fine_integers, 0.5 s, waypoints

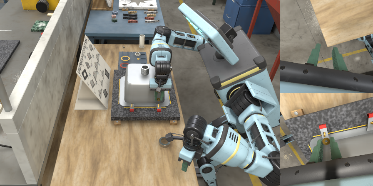R 434 7 128, 1 -6 -100, 100 0 1, 19. L 371 486 190, 0 0 -100, -53 -85 0, 31. Base. Camera 608 1119 1076, -5 -77 -63, -100 4 3
43367,651,12818,21893,21865,-546,1885,37138,48559,19010,30208,-8616,49,3099,0,0,0

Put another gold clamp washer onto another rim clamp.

43359,720,10531,21890,21874,-568,0,37098,48561,19027,30206,-8612,58,3099,7,-5,1
